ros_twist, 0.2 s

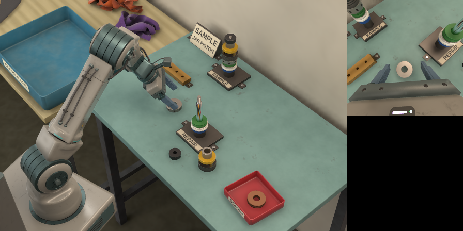R 599 -51 58, 35 -47 -81, -81 -58 -1, 84. Camera -535 -871 1455, 55 40 -73, 55 -83 -4

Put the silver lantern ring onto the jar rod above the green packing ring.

twist: {linear: {x: 0.013, y: 0.006, z: -0.039}, angular: {x: -0.01, y: 0.01, z: 0.01}}
gripper: {position: 0.084}
